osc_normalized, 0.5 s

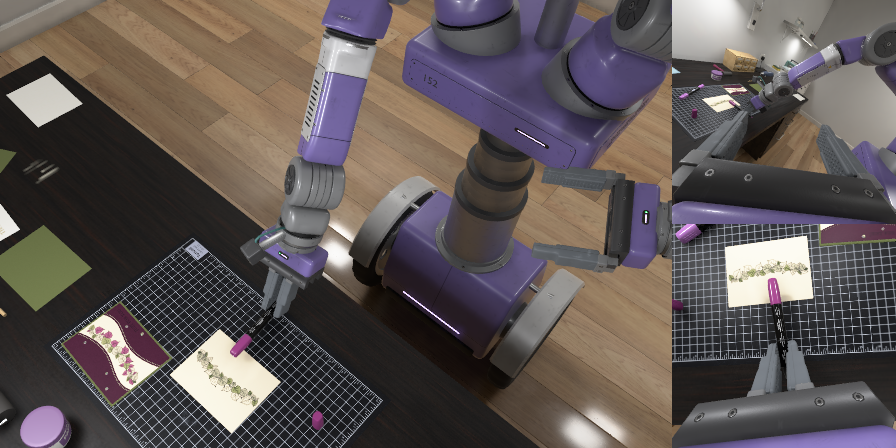R 614 -50 35, 44 3 -90, 11 -99 2, 13. L 377 215 276, 43 -89 -14, -85 -45 27, 94. Camera 914 329 879, -45 -39 -80, -67 74 2

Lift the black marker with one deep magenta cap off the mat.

[0.004, -0.007, 0.173, -0.074, -0.061, 0.552, 0.99, 0.433, -0.306, -0.146, 0.423, -0.121, -0.230, -0.15]
